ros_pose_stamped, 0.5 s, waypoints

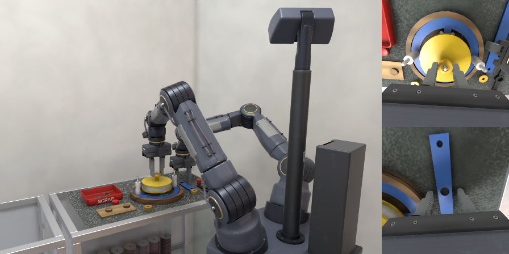R 526 -56 15, 0 0 -100, -23 -97 0, 50. L 520 98 95, 1 0 -100, -23 -97 0, 31. Base. Camera -463 923 516, 68 -71 -18, -72 -70 1
right_pose: {position: {x: 0.5260, y: -0.0563, z: 0.0148}, orientation: {x: 0.993, y: -0.118, z: 0.000, w: 0.000}}
right_gripper: {position: 0.0505}
left_pose: {position: {x: 0.5202, y: 0.0981, z: 0.0951}, orientation: {x: 0.993, y: -0.114, z: 0.004, w: 0.002}}
left_gripper: {position: 0.0308}
base: {forward: 0.0000, left: 0.0000, turn_left: 0.000}

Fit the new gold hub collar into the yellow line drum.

right_pose: {position: {x: 0.5255, y: -0.0562, z: 0.0149}, orientation: {x: 0.993, y: -0.118, z: -0.001, w: 0.000}}
right_gripper: {position: 0.0105}
left_pose: {position: {x: 0.5200, y: 0.0980, z: 0.0731}, orientation: {x: 0.993, y: -0.114, z: 0.000, w: -0.001}}
left_gripper: {position: 0.0492}
